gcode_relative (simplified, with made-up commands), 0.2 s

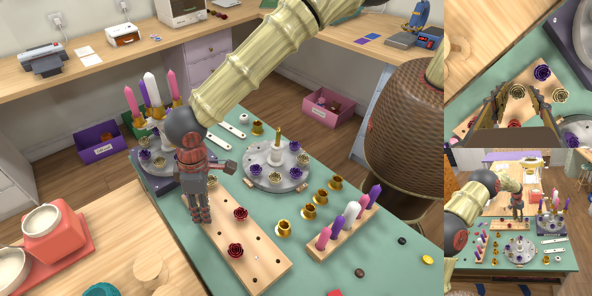R 660 477 56, 0 0 -100, 24 -97 0, 49. Camera 468 812 639, 25 -67 -70, -96 -28 -7

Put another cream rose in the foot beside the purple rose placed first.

G91 G1 X-0.3 Y0.0 Z-2.9
